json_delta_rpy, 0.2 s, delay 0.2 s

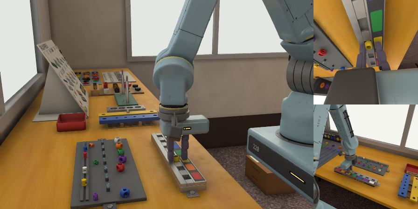R 452 51 35, 0 -1 -100, -100 0 0, 20. Base. Camera 626 693 321, -20 -95 -24, -98 21 -1

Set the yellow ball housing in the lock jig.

{"arm": {"position": {"x": 8.1, "y": -2.3, "z": 9.1}, "rotation": {"roll": 0.0, "pitch": 0.0, "yaw": 3.7}}}
